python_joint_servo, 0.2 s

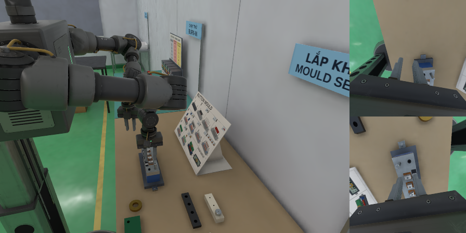R joints 76 -10 -117 89 -66 -13 101, 381 38 111, 0 -1 -100, -100 3 0, 28. L joints 81 39 -125 130 -61 -31 64, 319 274 144, 0 0 -100, 93 -36 0, 26. Torso joints 913. Base. Camera 274 -735 728, 25 85 -46, 96 -28 0
right.servo_j([1.330, -0.177, -2.038, 1.545, -1.151, -0.221, 1.757])
right.gripper.move(0.028)
left.servo_j([1.416, 0.689, -2.187, 2.272, -1.062, -0.534, 1.110])
left.gripper.move(0.026)
torso.move(0.913)
base.move(0.000, 0.000, 0.000)

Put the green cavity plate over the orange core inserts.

right.servo_j([1.366, -0.107, -2.031, 1.700, -1.171, -0.248, 1.830])
left.servo_j([1.415, 0.686, -2.187, 2.271, -1.063, -0.535, 1.113])
